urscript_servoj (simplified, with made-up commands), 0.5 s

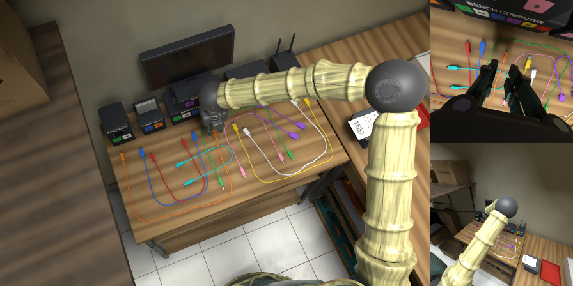R joints 133 17 38 104 -54 -52 61, 734 -53 124, 7 -1 -100, -8 -100 1, 24. Torso joints 534. Camera 206 136 1320, 36 -13 -92, -36 -93 -1
servoj([2.3189, 0.3008, 0.6659, 1.8193, -0.9501, -0.9020, 1.0666])
rq_move(200)
set_torso([0.534])

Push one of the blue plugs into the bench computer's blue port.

servoj([2.2102, 0.1803, 0.6608, 1.7523, -0.9834, -0.8104, 1.1529])
